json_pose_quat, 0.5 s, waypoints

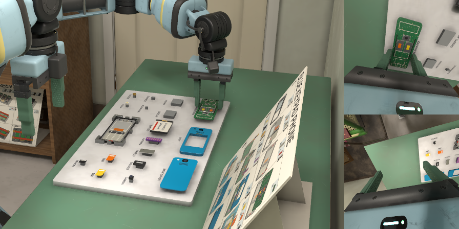R 388 -191 1018, 0 0 -100, 0 100 0, 110. L 591 336 833, 0 0 -100, -100 -1 0, 51. Base. Camera 832 -1027 1468, -22 87 -44, 97 25 1
{"right": {"position": [0.388, -0.191, 1.018], "rotation": [0.000, 0.000, -1.000, 0.000], "gripper": 0.110}, "left": {"position": [0.591, 0.336, 0.833], "rotation": [0.002, 0.711, -0.703, -0.001], "gripper": 0.051}, "base": [0.000, 0.000, 0.000]}

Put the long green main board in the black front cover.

{"left": {"position": [0.544, 0.293, 0.854], "rotation": [0.000, 0.708, -0.706, 0.001], "gripper": 0.049}}
